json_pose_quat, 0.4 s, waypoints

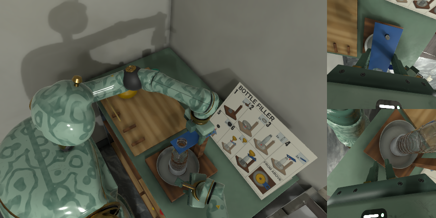R 394 -193 915, -2 46 -89, 59 72 36, 20. L 500 -78 1052, 0 0 -100, 0 -100 0, 57. Base. Camera 132 -391 1845, 34 49 -80, 84 -54 2
{"right": {"position": [0.394, -0.193, 0.915], "rotation": [0.080, -0.299, -0.925, -0.222], "gripper": 0.020}, "left": {"position": [0.500, -0.078, 1.052], "rotation": [0.001, -1.000, -0.001, -0.001], "gripper": 0.057}, "base": [0.000, 0.000, 0.000]}

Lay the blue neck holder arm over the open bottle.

{"right": {"rotation": [0.079, -0.300, -0.925, -0.221]}, "left": {"position": [0.499, -0.078, 1.052], "rotation": [-0.001, -1.000, -0.003, 0.000], "gripper": 0.076}, "base": [0.000, 0.000, -0.001]}
